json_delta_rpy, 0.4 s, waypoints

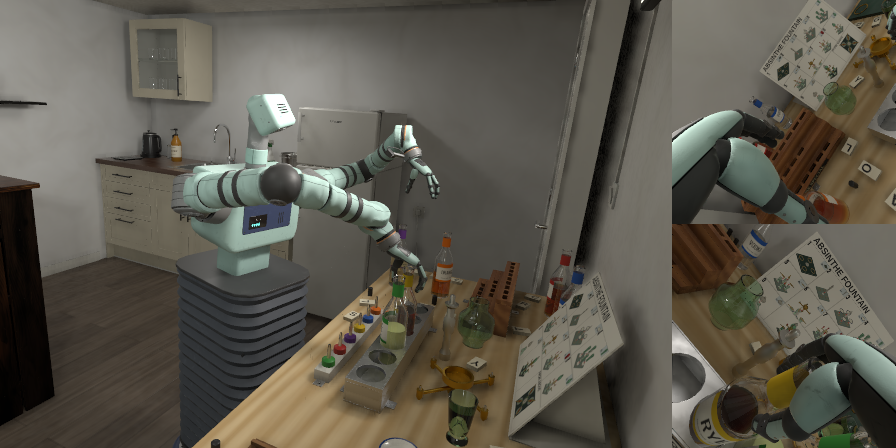R 526 109 1009, 5 -1 -100, 93 37 4, 45, tips 13 11 104, 18 68 105, 3 68 105. L 360 430 1198, 0 0 -100, -100 0 0, 81, tips 13 10 103, 18 -89 104, 3 -89 105. Base. Camera 1060 -855 1448, -61 75 -25, 76 65 6

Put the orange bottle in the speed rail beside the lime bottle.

{"right": {"position": {"x": 0.7, "y": -0.1, "z": 32.4}, "thumb": {"thumb_x": 0.1, "thumb_y": 0.2, "thumb_z": 0.0}, "index": {"index_x": -0.3, "index_y": 0.6, "index_z": -0.3}, "middle": {"middle_x": 0.2, "middle_y": -0.6, "middle_z": 0.0}}, "left": {"position": {"x": 11.5, "y": 16.8, "z": -16.4}, "rotation": {"roll": -0.1, "pitch": 0.1, "yaw": 3.3}, "grip": 0.78, "thumb": {"thumb_x": 0.0, "thumb_y": -12.0, "thumb_z": 1.3}, "index": {"index_x": -0.1, "index_y": 13.4, "index_z": 1.5}, "middle": {"middle_x": 0.0, "middle_y": 13.3, "middle_z": 0.0}}, "base": {"forward": 0.0, "left": 0.1, "turn_left": 0.0}}
